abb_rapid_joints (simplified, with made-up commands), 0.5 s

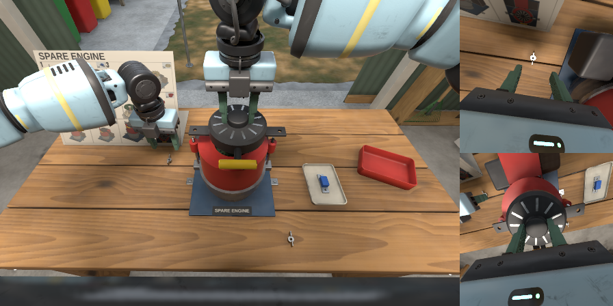R joints 129 14 -90 88 -77 94 -104, 490 -15 271, 0 -1 -100, -2 -100 1, 43. L joints 108 34 -93 85 85 -83 47, 564 194 93, 0 -1 -100, -8 -100 1, 57. Torso joints 422. Base. Head 0 52. Camera 181 1 543, 62 0 -79, 0 -100 0
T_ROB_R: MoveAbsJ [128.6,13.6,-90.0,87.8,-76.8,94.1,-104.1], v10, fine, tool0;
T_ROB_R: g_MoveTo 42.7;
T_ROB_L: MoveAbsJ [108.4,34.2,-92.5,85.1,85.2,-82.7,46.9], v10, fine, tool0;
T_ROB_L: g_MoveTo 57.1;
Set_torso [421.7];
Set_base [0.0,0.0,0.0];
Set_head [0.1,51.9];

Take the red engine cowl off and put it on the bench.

T_ROB_R: MoveAbsJ [129.9,33.6,-90.0,106.3,-75.5,94.8,-100.7], v300, fine, tool0;
T_ROB_R: g_MoveTo 27.4;
T_ROB_L: MoveAbsJ [120.0,29.2,-88.6,89.4,94.5,-93.0,30.2], v300, fine, tool0;
Set_base [-0.1,0.2,0.0];
